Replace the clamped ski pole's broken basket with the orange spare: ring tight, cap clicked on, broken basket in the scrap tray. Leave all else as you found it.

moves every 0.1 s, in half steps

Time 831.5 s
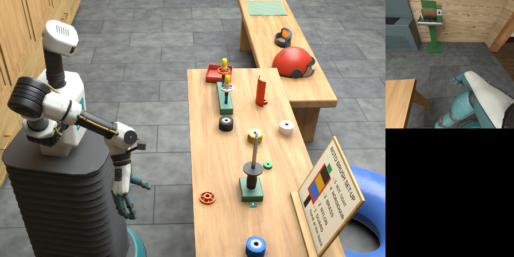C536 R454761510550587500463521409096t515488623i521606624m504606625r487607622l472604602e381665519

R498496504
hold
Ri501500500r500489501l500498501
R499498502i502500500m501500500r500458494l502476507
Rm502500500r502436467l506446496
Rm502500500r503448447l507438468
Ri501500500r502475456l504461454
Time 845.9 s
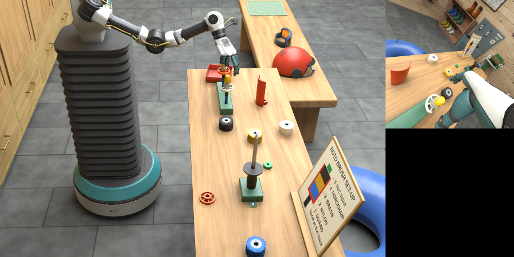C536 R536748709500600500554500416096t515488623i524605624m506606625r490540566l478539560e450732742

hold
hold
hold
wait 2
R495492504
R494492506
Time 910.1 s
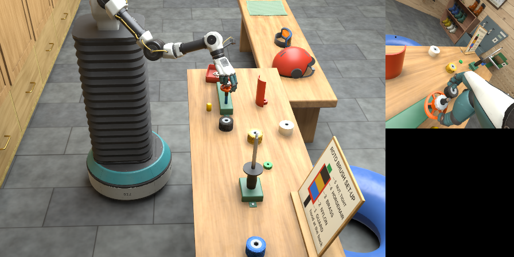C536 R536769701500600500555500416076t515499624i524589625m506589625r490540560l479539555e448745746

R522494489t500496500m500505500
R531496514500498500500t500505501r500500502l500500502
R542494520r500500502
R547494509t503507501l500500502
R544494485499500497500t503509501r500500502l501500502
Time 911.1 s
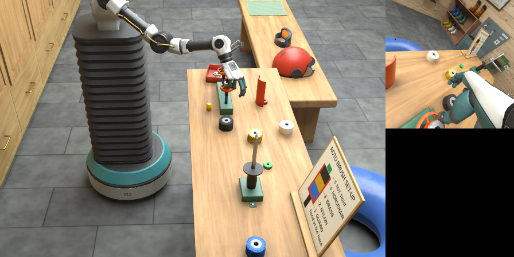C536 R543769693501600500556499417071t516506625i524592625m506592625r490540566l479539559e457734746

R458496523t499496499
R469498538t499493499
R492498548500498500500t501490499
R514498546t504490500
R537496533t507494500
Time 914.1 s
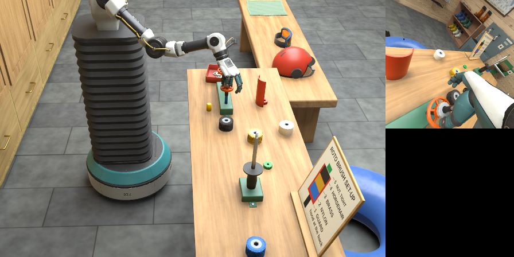C536 R541769703500600499563500422082t510496623i524592625m506592625r490540566l479539559e452742748

R524494515501500498500t509501501
Rt507504501
R500496500t502505500
Rt499504500
Rt497503500
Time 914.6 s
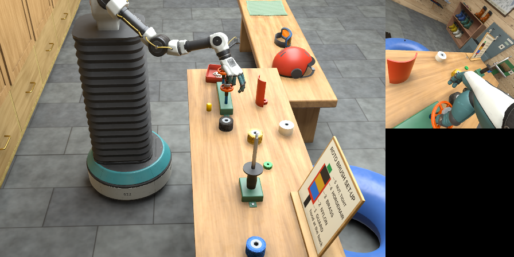C536 R544770704500600500563500422078t518499624i524592625m506592625r490540566l479539559e454740749

R488496510
R475496516t496503500
R462496512
R455496494t499501500
R465496477t501500500
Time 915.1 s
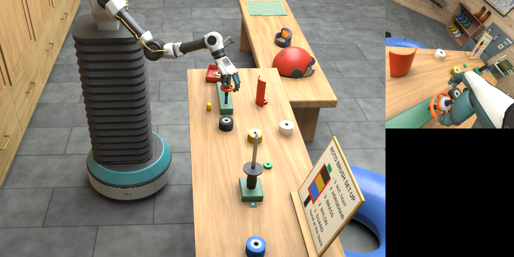C536 R537769704501600500563499422075t514502624i524592625m506592625r490540566l479539559e448745747

R488496467t501499500
R511496479
R528496503
R532496521
R532494526
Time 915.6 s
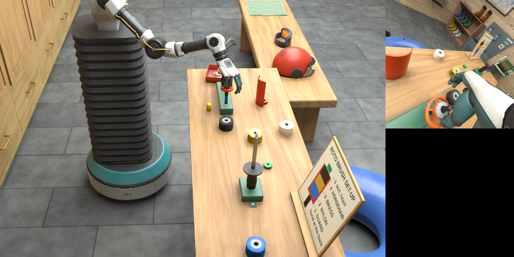C536 R540770702500600500563500422079t506498623i524592625m506592625r490540566l479539559e451742747

R527494521t509503501
R522494514t514505502
R515494510t518506502
Rt520508502
Rt522510502
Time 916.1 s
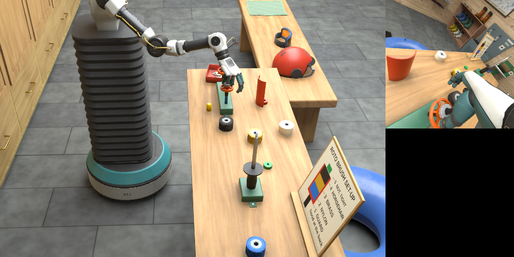C536 R542770703500600500564500423081t507496623i524592625m506592625r490540566l479539559e453741749

Rt515505502i500494500m500494500
R501494512501496498500t509503501i500488500m500488500
R490496515501488498500t505503501i500488500m500488500
R474498515500478500500t497500500i500488500m500488500
R466496516500472500500i500488500m500489500
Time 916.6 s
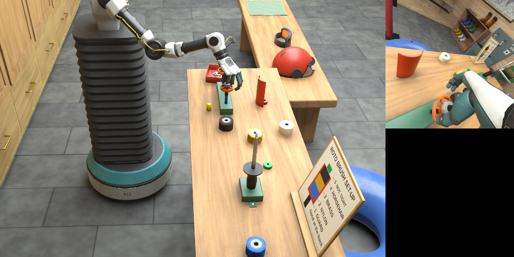C536 R541770706500600500571500430064t516498624i524577625m506577625r490540566l479539559e450744747

R467492514500468500500i500488500m500489500
R475494514500468500500i500488500m500489500
R484496509500468500500t500505501i500499500m501500500
R491498509500468500500t500516501i499497499m500498499r500500498l500501499
R494496506500468500500t500511500i500497500m500496500r500500501l500500501
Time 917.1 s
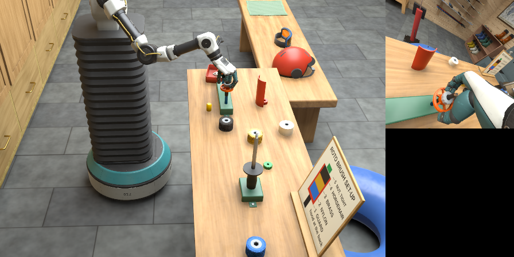C536 R536769708500600500588500452045t515507625i523567625m506568625r490540565l479539559e441748740

R495496504500468500500t500509499m500496500r500500501l500500501
R496496503500468500500t500509499i500501500m500496501l500500501
R495496504500468500500t500513499m500502500
R495496504500476500500t500514500
R496496503500486500500t500513500
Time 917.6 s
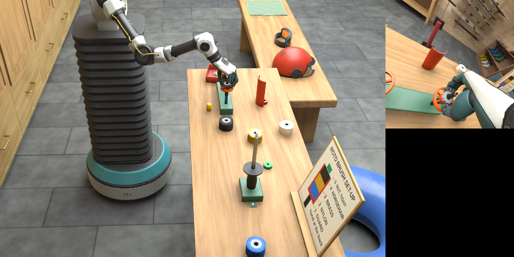C536 R535769708500600499597500474029t515524624i524568625m506567625r490540566l479539560e439746735

R498496504500506500500t500503499i500497499m500496499r500500499
R498496504500524500500t501510497i499492498m500491497r500500497l500500498
R498496504501536498500t501517494i499488497m500488496l501500497
R498496504501538498500t502520494i498488497m500487496r500500497
R496494503500538500500t504521493m499488495r500500497l501501497
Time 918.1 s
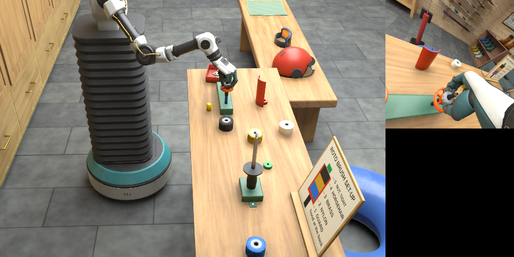C536 R536769708501600500589499454024t512527623i524565625m507565625r490540563l479539557e440748738

R496494503500540500500m499487495r500500497
R497496501500540500500t508521494r500500497l501500498
R497496501499540502500r500500497l500500498
R496496500499540502500
R495496502500540500500t511521493r500501497l500500498
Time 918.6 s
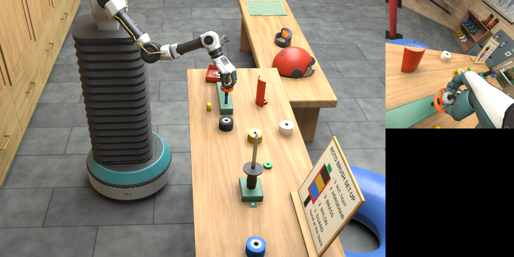C536 R536769708500600500569500428023t509527623i524564625m506566625r490540559l479540554e445748746

R495496502500540500500
R495496502499538502500t514522493m499486494l500501498
R495494502499526502500
Rt516522493r500501499
hold
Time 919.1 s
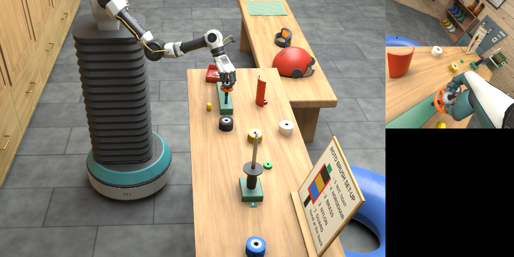C536 R536769708500600500554500416024t510527623i524564625m507567625r490542556l478541551e448747750

hold
R496496503500500500500t516522493m499484494r499502499l500501499
hold
Rt517522492m498484493
hold
Rt511514496i499494498m499490496
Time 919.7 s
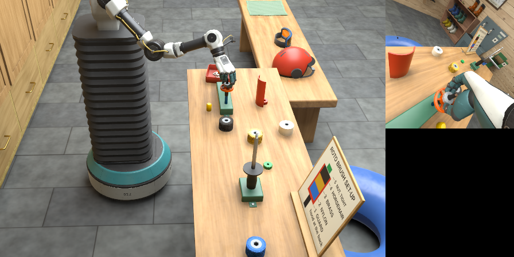C536 R536769708501600500555500416023t512527623i524564625m506567625r490543556l478542551e448747750

R494496499t500502500i500499500m501498500
Rt498498500i500502500m501502500
Rt499496500i500504500m501504500
R494496499499504502500t501493500i500509500m500508500r500499501l500499501
R496496500t503489501i500514500m500511500r500499502l501497503
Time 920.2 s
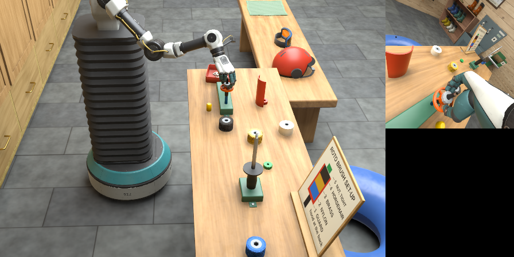C536 R535769708500600500553500415036t511521623i524570625m507573626r490543556l478541551e448747750

R496492500500502500500t503492501i499511500m499508500r500498506l500499504
R491484500501502498500t503496501i499505501m499503500r500499504l501498504
R475482491500506500500i499500500r500499507l501499505
R450494483500510500500t502500500i500499500l501499504
R432516479500514500500r500499504l501500503
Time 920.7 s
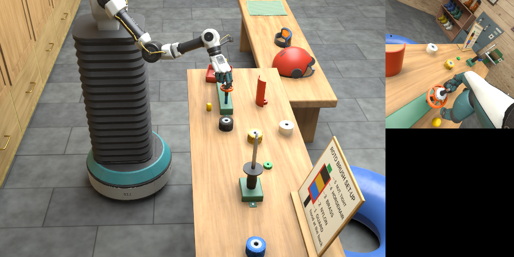C536 R529768705500600500549500413048t514515624i524578625m506578626r490541564l479539558e446748747

R426544490500518500500r500500502
R435568504500520500500l500500501
R449586516500520500500r500500501
R464588521500518500500
R478570516500514500500
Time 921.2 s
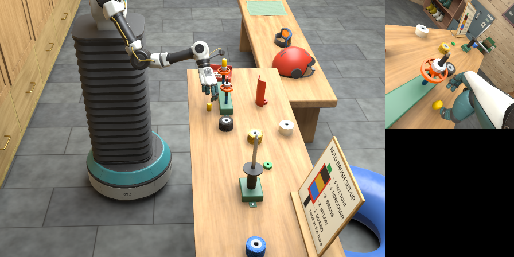C536 R516787707500600500534500406048t515515624i524578625m506578626r490540566l478539559e431758746

R489546508500510500500
R495522502
R496510503
hold
hold
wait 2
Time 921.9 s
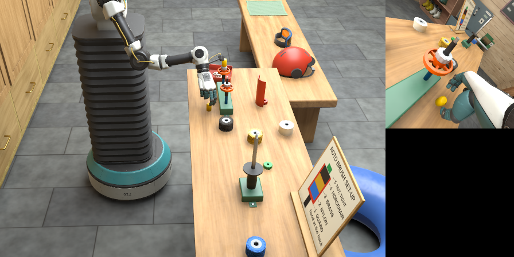C536 R516792707500600500531500405048t515515624i524578625m506578626r490540566l478539559e430760748

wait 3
R498508504t500505500i500495500m500494499
R498520504
R498530504
R497530501t500504500i500497500m500497500
R497528501t500505500m500498500r500500499
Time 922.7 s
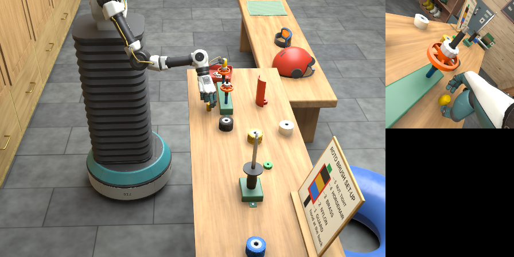C536 R516797707500600500531500405038t515520624i524573625m506572625r490540566l478539559e429761749

R497526501t500502500r501500500
R498514504t500508498i500496499m500496499r500500499
R498504504t500499500i500500501m500500501r500500501
Rt500499500i500501500
Rm500502501
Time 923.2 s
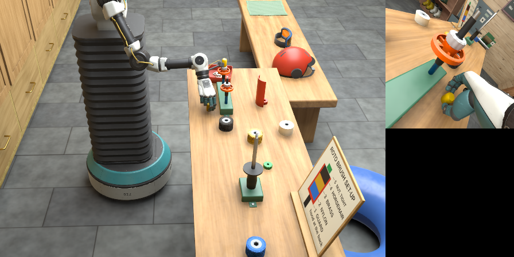C536 R516801707500600500531500405032t515524624i524571626m506570625r490540566l478539559e429761750

hold
Rt500511500i500489500m500487499
hold
Rt500511500i500488500
Rt500498500m500501500
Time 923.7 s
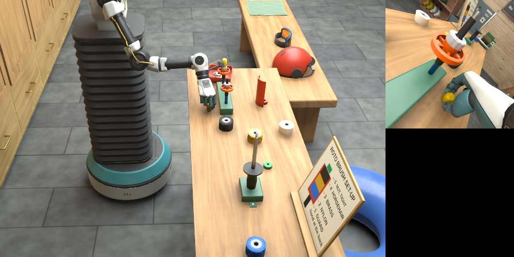C536 R516801707500600500531500405019t515528625i524561626m506563626r490540567l478539559e429761750

Rt500504498i500500499m500497498r500500499
Rt501510497i499499499m500494498r500500497l501501498
Rt501512497m500494498
Rt501510498i499497499r500500497l501501497
R499484502r500500497
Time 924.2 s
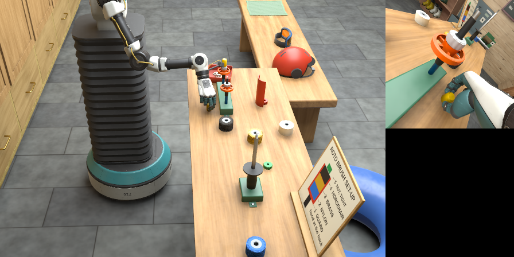C536 R516801707500600500531500405018t516529624i524561625m507563626r490540563l479540557e429761750

R499466502r500500497l500500498
R500436500t500509498r500500497l500500498
R502408501
R509386500r500500497l500501498
R516378500
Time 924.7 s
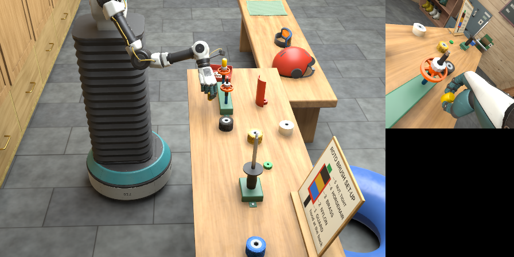C536 R517782707501600500531500405018t516529624i524561625m507563626r490540559l479540554e432758747

R528378499m499494497r500501497l500501498
R538380500
R551388502
R561398505m500494498r500501499l500501499
R562418508499500502500
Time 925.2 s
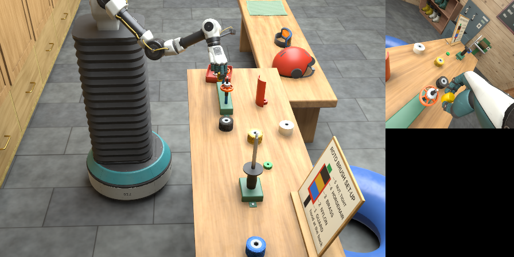C536 R529755707500600500531500405018t516529624i524561625m506563625r490541557l478542552e450745749

R551452511
R535478512r499501499l500500499
R519490508
hold
R499496502
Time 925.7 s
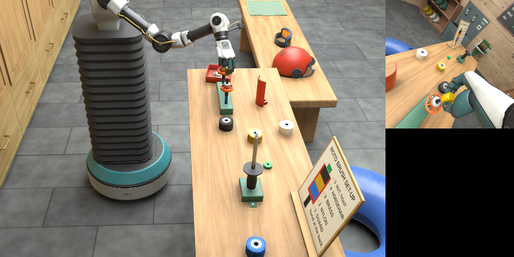C536 R536751708500600500531500405018t516529624i524561625m506563626r490542556l478542551e458737754

hold
hold
hold
R498508504t499511497m500493497
R499520502t500517495i499494498m500490496l501500501
R499530502t500519494i499493498m499489496
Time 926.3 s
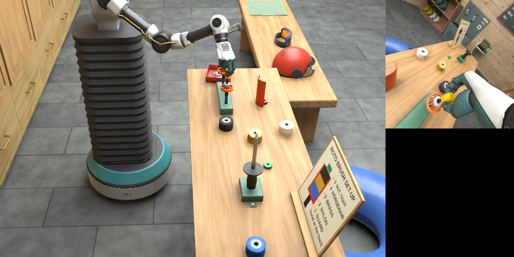C536 R536754708500600500531500405017t515530624i523561625m507563626r490542556l478542551e458738754

R499530502t501519494
R496532503i499493498m499488495r500501500
R496530503
R496528503
R498522504
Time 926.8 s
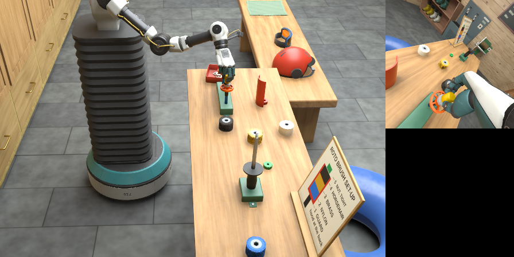C536 R536762708500600500531500405016t515530624i524560625m506562625r490543556l478542551e456741754

R496522503t501520494i499493498l500500499
R496530503t501522492i499492497m500487495
R496538503t502525491i498490497m500486494
R496542503t503526490i498489496
R496542503503500504500
